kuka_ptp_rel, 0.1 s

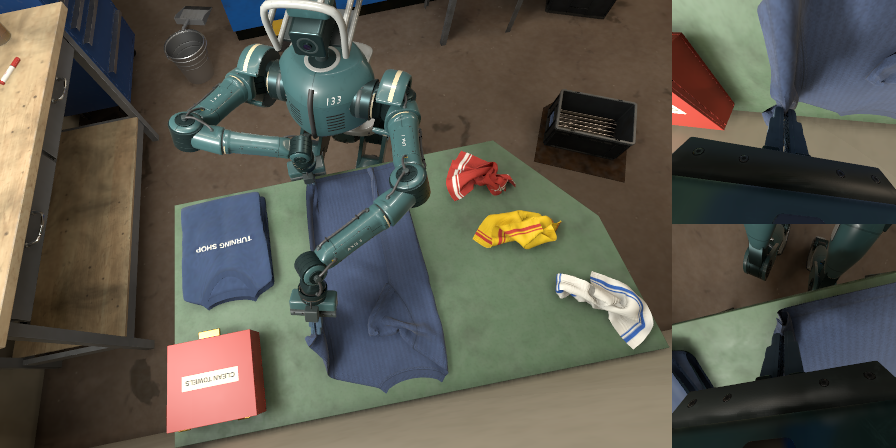R joints 105 11 -100 122 -76 77 -103, 259 7 851, -8 -4 -100, -50 87 1, 4. L joints 106 22 -111 61 82 -65 59, 699 199 923, 52 14 -84, -27 96 -1, 4. Torso joints 274. Base. Camera 744 347 1843, -34 -20 -92, -33 94 -8

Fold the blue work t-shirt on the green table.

R: PTP_REL {A1 0.02, A2 -0.57, A3 0.71, A4 -0.96, A5 1.25, A6 0.51, A7 -0.45}
R: GRIP(5.8)
L: PTP_REL {A1 1.24, A2 1.02, A3 0.36, A4 0.56, A5 0.58, A6 -2.24, A7 0.90}
L: GRIP(5.4)
